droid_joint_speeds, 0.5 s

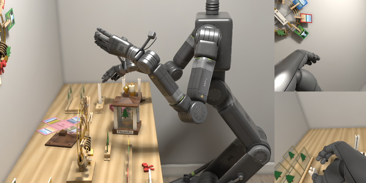R joints 33 0 -45 90 -34 -95 130, 571 -68 166, 74 15 -66, 20 -98 0, 31, tips 15 24 124, 23 70 125, 6 70 126, -10 41 66, -22 39 59. L joints 9 26 39 124 89 -47 45, 416 354 492, 51 -84 18, -77 -54 -36, 96, tips 15 12 123, 21 -106 124, 4 -106 125, -13 -107 122, -28 -104 102. Torso joints 336. Base. Camera 44 1840 752, 17 -93 -32, -99 -17 -2

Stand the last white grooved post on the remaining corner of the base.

[0.04, -0.07, 0.01, -0.34, -0.03, 0.19, 0.15, 0.72, 0.000, 0.011, -0.001, 0.000, -0.004, 0.000, 0.000, -0.006, -0.002, 0.000, 0.000, 0.000, 0.000, 0.000, 0.000, 0.00, 0.00, 0.00, 0.00, 0.00, 0.00, 0.00, 0.00, 0.000, 0.000, 0.000, 0.000, 0.000, 0.000, 0.000, 0.000, 0.000, 0.000, 0.000, 0.000, 0.000, 0.000, 0.000, 0.000, 0.000, 0.000, 0.000]
